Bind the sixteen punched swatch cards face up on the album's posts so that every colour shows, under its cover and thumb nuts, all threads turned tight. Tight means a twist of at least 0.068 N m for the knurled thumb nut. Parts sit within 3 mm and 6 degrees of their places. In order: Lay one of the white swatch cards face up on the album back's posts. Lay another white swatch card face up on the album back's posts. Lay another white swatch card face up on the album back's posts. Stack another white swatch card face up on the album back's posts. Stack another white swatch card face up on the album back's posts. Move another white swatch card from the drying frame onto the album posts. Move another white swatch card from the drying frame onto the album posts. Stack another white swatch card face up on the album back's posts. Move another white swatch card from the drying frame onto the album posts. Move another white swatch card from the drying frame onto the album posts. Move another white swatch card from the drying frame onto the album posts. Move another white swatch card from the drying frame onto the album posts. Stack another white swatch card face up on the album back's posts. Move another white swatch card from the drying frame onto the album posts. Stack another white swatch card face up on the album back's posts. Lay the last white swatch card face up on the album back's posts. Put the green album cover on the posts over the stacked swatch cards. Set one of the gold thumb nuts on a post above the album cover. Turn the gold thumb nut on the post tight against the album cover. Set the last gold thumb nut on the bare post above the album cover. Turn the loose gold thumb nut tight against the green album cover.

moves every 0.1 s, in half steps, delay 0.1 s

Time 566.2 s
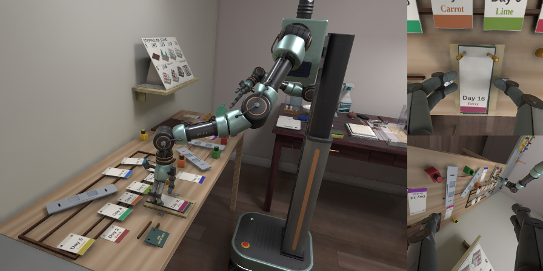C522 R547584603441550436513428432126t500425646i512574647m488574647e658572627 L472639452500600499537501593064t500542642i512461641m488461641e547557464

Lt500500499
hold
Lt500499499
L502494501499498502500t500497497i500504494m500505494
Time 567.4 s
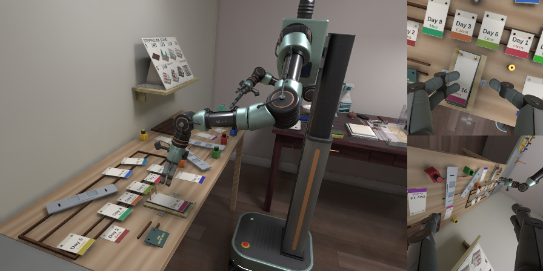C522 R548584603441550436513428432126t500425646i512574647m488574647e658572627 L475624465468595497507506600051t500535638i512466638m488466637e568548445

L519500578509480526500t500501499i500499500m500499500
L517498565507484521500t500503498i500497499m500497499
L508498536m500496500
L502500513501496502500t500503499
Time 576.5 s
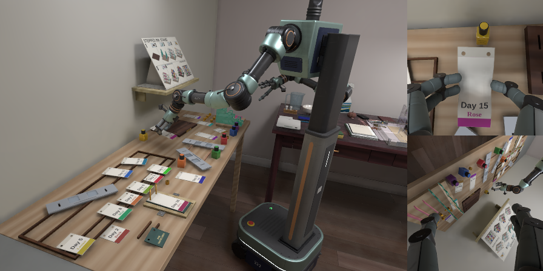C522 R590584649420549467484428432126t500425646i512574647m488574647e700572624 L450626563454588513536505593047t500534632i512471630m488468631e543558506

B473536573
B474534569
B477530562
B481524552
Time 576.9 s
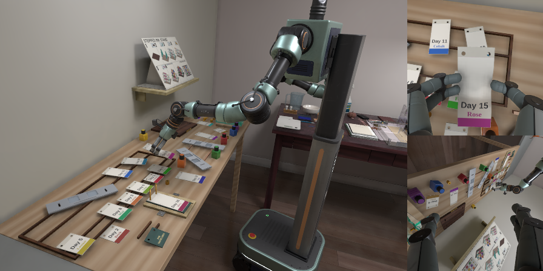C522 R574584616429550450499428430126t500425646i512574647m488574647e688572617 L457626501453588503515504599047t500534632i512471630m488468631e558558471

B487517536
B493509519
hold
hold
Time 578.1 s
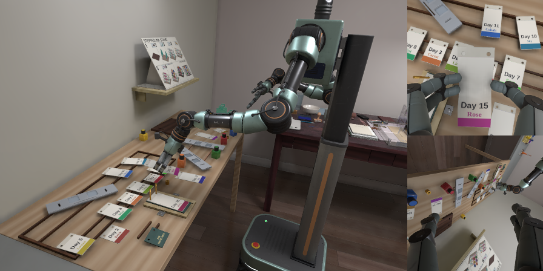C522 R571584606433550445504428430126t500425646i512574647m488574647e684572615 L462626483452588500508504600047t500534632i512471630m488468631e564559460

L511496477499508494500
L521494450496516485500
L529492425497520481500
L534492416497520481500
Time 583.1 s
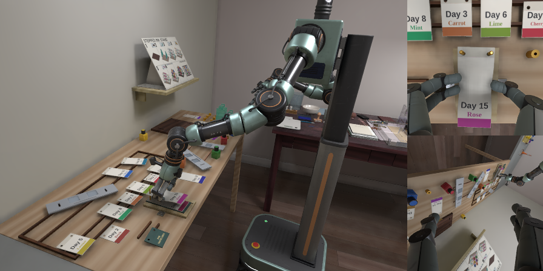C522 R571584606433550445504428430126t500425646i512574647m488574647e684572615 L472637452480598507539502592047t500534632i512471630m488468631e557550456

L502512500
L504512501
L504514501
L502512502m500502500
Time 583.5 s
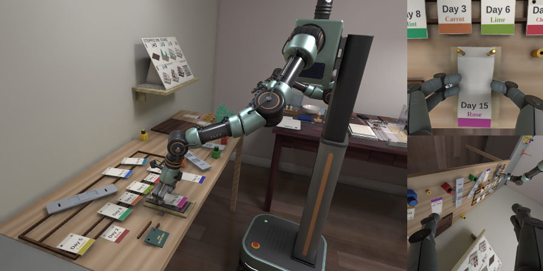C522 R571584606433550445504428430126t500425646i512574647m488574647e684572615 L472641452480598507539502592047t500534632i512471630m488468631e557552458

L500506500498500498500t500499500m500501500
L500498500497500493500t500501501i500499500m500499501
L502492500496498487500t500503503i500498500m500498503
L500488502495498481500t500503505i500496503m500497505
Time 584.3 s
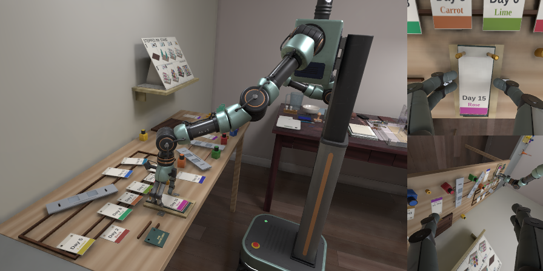C522 R571584606433550445504428430126t500425646i512574647m488574647e684572615 L471639452499600500537500593064t500542642i512461641m488460642e544551469

Lt500501500
Lt500500499i500498501
L502498500500500500500
Lt500500499
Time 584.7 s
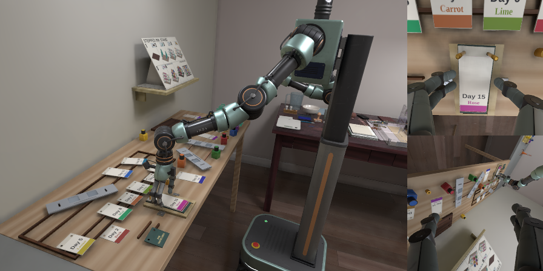C522 R571583606433550445504428430126t500425646i512574647m488574647e685572615 L472639452500600500537500593066t500542642i512459643m488459643e544551469

Lt500501500
L502492500t500498497i500504494m500504494
L504472501t500495495i500503497m500503497
L504450499t500492499i500505500m500505500
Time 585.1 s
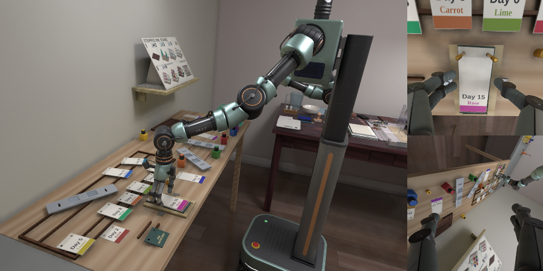C522 R571584606433550445504428430126t500425646i512574647m488574647e684572615 L472637452500600500537500593061t500540639i512462640m488462639e545551468

L504438501t500500499i500502497m500501497
L502436500t500498498i500501499m500501499
L502456502t500492499i500507498m500507498
Lt500502500i500499498m500500498
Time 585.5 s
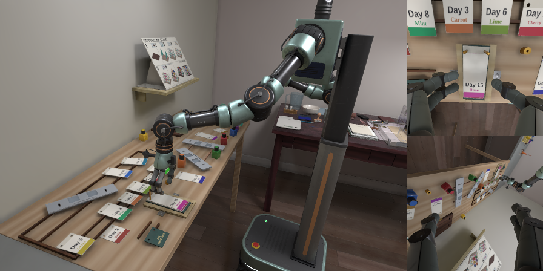C522 R571584606433550445504428430126t500425646i512574647m488574647e684572615 L472626452499600500537501593053t500535637i512465639m488465639e549548461

Lt500501500i500500499m500500499
L502498500t500495498i500504499m500504499
Lt500501499i500499500m500499500
Lt500503498i500498499m500497499
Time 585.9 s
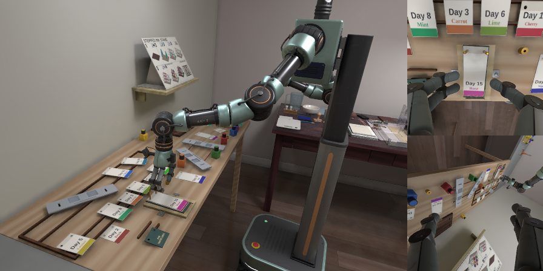C522 R571584606433550445504428430126t500425646i512574647m488574647e684572615 L472626452500600500537500593047t500532636i512467637m488468637e549548461

Li500496499
L504498499t500503499
Lm500499500
hold
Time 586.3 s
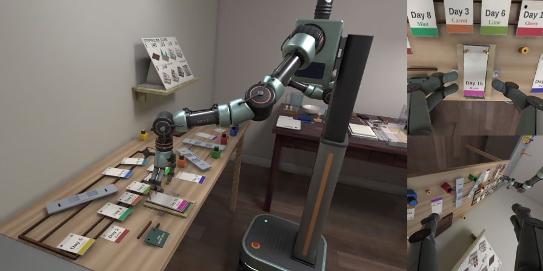C522 R571584606433550445504428430126t500425646i512574647m488574647e684572615 L472626451500600500537500593057t500537635i512464637m488463637e549548461

hold
B500498497
B498493487
B496485473
B494477458
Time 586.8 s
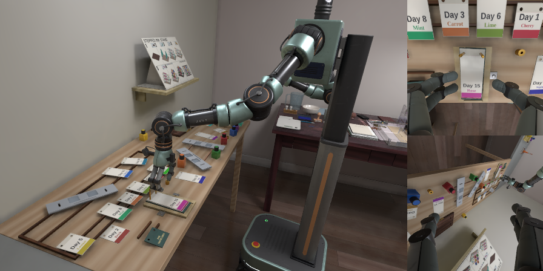C522 R574583610431550448501429430126t500425646i512574647m488574647e689572616 L470627459500600500540500592057t500537635i512464636m488463637e548548465

B492470445
B491465436
B489461430
B488459425
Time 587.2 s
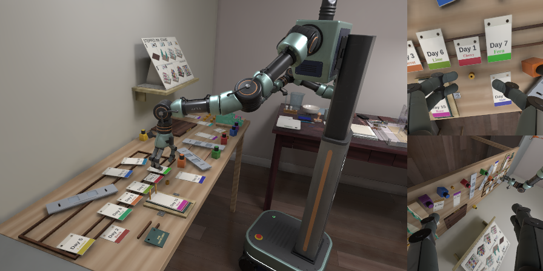C522 R596584632423550461489428431126t500425646i512574647m488574647e709572616 L466626501500600500556500583057t500537635i512464636m488463637e544548493

B488459423
B488460423
B489463430
B490465435
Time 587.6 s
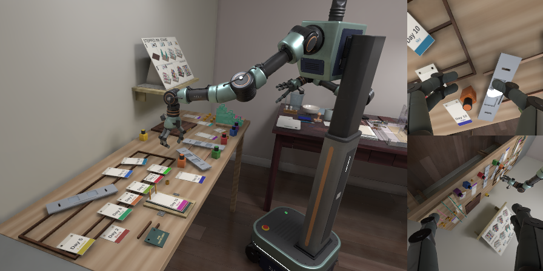C522 R627584650416550478474428435126t500425646i512574647m488574647e733572611 L472626551500600500573500569057t500537635i512464636m488463637e545548527

B492471447
B494478460
B497486474
L496502495 B499494487
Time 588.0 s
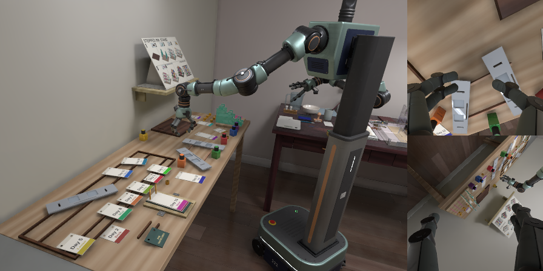C522 R647584658414549489467428439126t500425646i512574647m488574647e747572606 L481626580499600500580501559057t500537635i512464636m488463637e550548546

hold
hold
hold
hold
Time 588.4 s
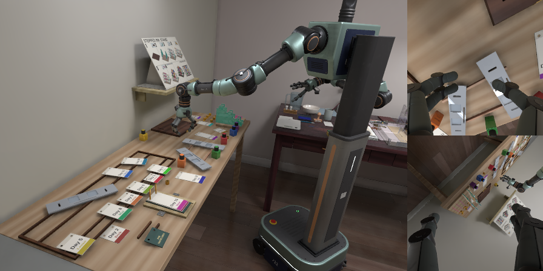C522 R645584658414550490466428439126t500425646i512574647m488574647e747572605 L479627580500600500581500559057t500537635i512464636m488463637e550548547

hold
hold
hold
hold
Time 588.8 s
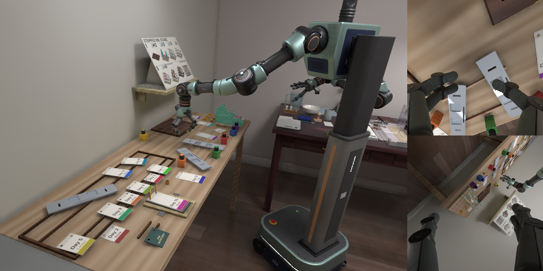C522 R646584658414550490466428439126t500425646i512574647m488574647e747572605 L480626580499600500581500559057t500537635i512464636m488463637e550548547

hold
hold
L522492525500490500500
L543490551500480500500
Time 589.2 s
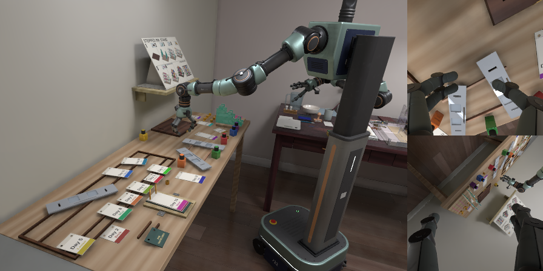C522 R646584658414550490466428439126t500425646i512574647m488574647e747572605 L481626582500600500579500561057t500537635i512464636m488463637e550548547

L562490575500476500500
L569492585500476500500
L575492594500476500500
L575494594502476499500
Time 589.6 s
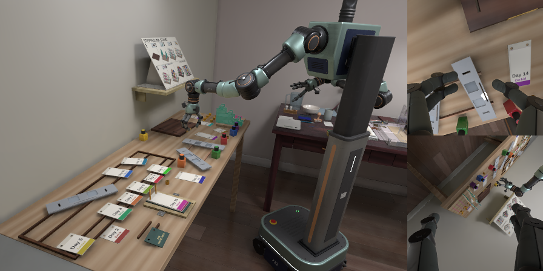C522 R646584658414550490466428439126t500425646i512574647m488574647e747572605 L494625599499600500568501573057t500537635i512464636m488463637e555555549

L575500594502476499500
L568512583500476500500
L554540568500476500500
L535566544500478500500
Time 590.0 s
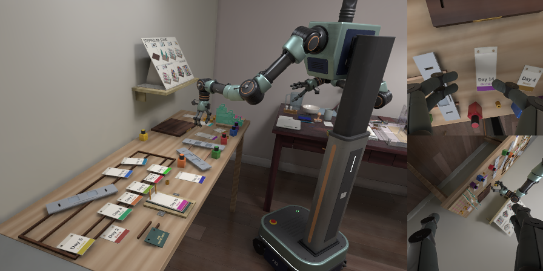C522 R646584658414550490466428439126t500425646i512574647m488574647e747572605 L507628616499600500554500584057t500538635i512464636m488463637e562563559

L521572521502486499500
L508556507502494499500
L502530499
hold
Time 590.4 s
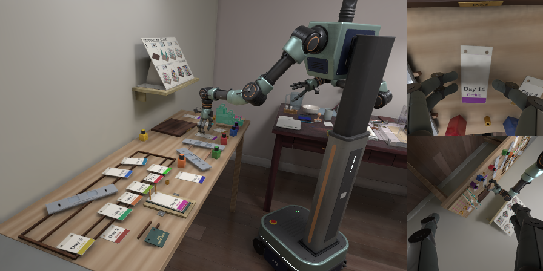C522 R646584658414550490466428439126t500425646i512574647m488574647e747572605 L510640619500600501548499588057t500538635i512464636m488463637e566566565

hold
hold
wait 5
L500498500
hold
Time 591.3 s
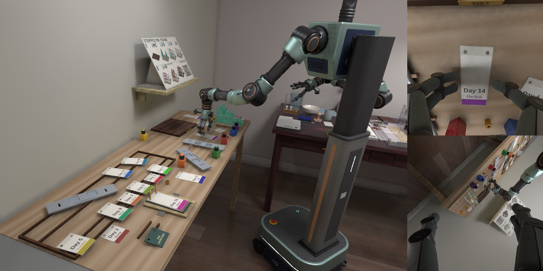C522 R646584658414550490466428439126t500425646i512574647m488574647e747572605 L510640619500600501548499588057t500538635i512464636m488463637e566566565

hold
hold
L502506499498500501500
L504516500
L504520500
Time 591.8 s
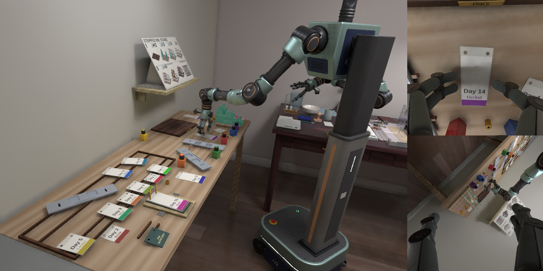C522 R646584658414550490466428439126t500425646i512574647m488574647e747572605 L509641619500600500548500588057t500538635i512464636m488463637e566566566

L502520499
L500514500
L502510499
hold
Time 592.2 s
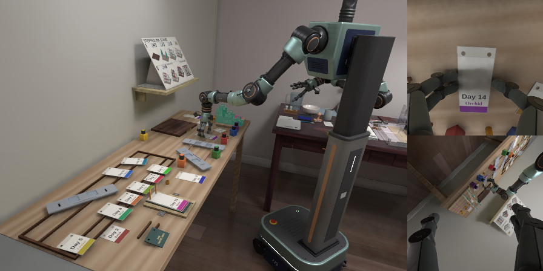C522 R646583658414550490466428439126t500425646i512574647m488574647e747572605 L510645620500600500548500587057t500537635i512463636m488463636e566566568

hold
Lt500495495i500505494m500505494
hold
L501504497i500505496m500505496
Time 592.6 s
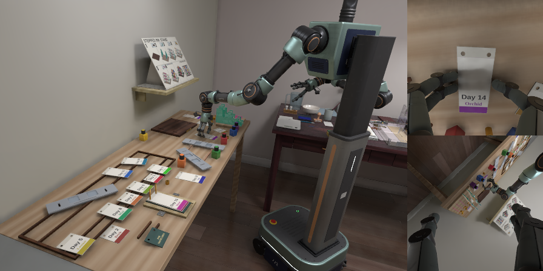C522 R646584658414550490466428439126t500425646i512574647m488574647e747572605 L510645620500600500548500587051t500535632i512467633m488466633e567566568

Li500499500m500500499
Lt500501504i500501500m500501500
hold
Lt500499502i500503499m500503499
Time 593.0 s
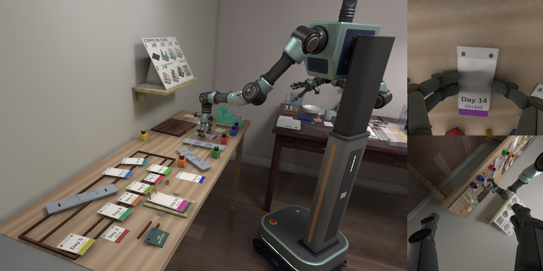C522 R646583658414550490466428439126t500425646i512574647m488574647e747572605 L510646620500600500548500588050t500534632i512467632m488467631e566566568

Lt500499500
L502500499
L502496499
L501488497
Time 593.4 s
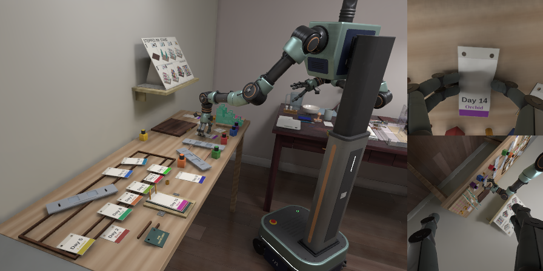C522 R646584658414550490466428439126t500425646i512574647m488574647e747572605 L510646620500600500548500588049t500534633i512468631m488468631e566566568

L501474497
L502456499
L502436499
L504424498
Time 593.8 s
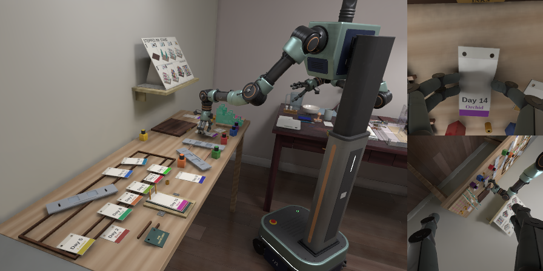C522 R646584658414550490466428439126t500425646i512574647m488574647e747572605 L510637620500600500548500588049t500535633i512469631m488468631e565566564

L502420499
L502438499
hold
L502492499
